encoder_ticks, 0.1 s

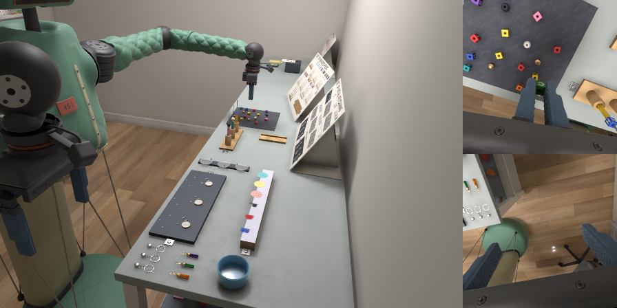R joints 18 108 -5 123 112 -91 30, 508 -537 1192, 0 0 -100, 0 -100 0, 110. L joints 74 90 -74 108 -90 89 25, 597 667 993, 0 0 -100, 13 -99 0, 12. Torso joints 655. Base. Camera 834 -859 1526, -18 86 -48, 97 23 4
2258,3281,1986,3452,3323,1008,2388,110,2893,3076,1202,3279,1021,3066,2335,12,655,0,0,2048

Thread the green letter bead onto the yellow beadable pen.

2258,3281,1986,3452,3323,1008,2388,110,2902,3070,1227,3329,1038,3102,2351,9,655,0,0,2048
